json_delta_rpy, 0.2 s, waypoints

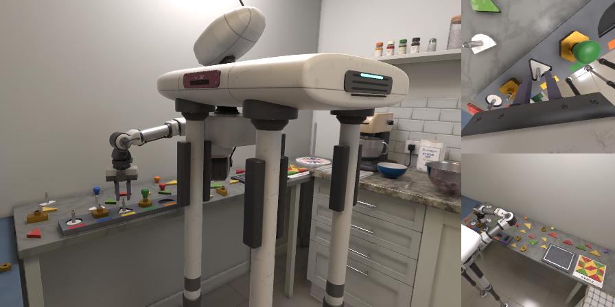R 560 201 935, 1 0 -100, -41 -91 -1, 28. Base. Camera -514 539 1320, 76 -62 -19, -63 -78 2

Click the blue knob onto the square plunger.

{"arm": {"position": {"x": 21.7, "y": 1.7, "z": 35.9}, "rotation": {"roll": -0.7, "pitch": -1.7, "yaw": 2.4}, "grip": 0.43}, "base": {"forward": -0.2, "left": -0.1, "turn_left": 0.0}}
